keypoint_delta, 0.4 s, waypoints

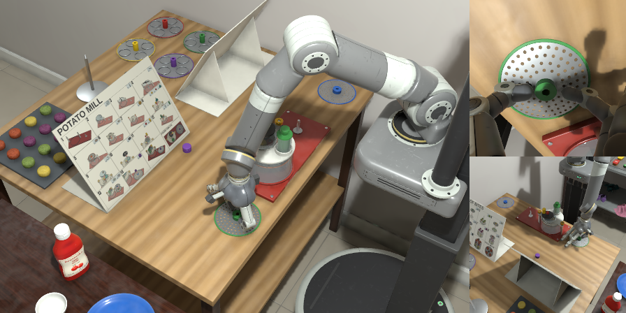R 7 1365 1072, -2 100 4, -46 -5 89, 40, tips 0 -33 158, 30 123 159, 0 30 160, -30 122 160. Camera 1373, 0 72 69, 100 0 0

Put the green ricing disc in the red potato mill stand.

R500502500498500503502501495t500502501i500503497m500498500r500504497
